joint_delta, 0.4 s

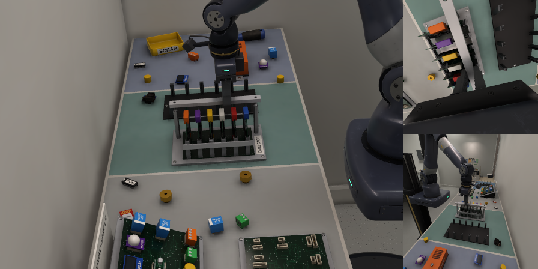R joints 19 31 96 0 53 -23, 450 -132 120, 0 0 -100, 8 -100 0, 17. Torso joints 541. Base. Camera 379 1044 865, 10 -80 -59, -100 -7 -7

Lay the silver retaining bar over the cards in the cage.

R502514504500481498483 B500500500
